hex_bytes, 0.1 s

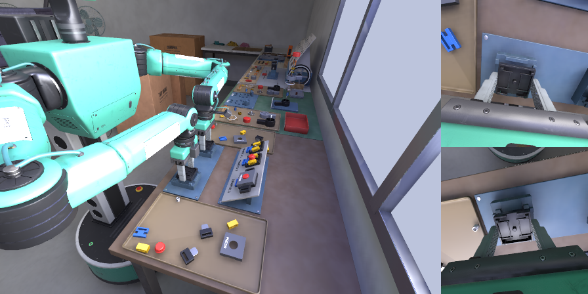R -105 464 517, 0 100 0, 29 0 96, 59. L -50 464 698, 1 100 0, -28 0 -96, 59. Base. Camera 521, 2 57 82, 100 -3 0

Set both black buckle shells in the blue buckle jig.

8018018078008008008D08018008068008008008D4800800800
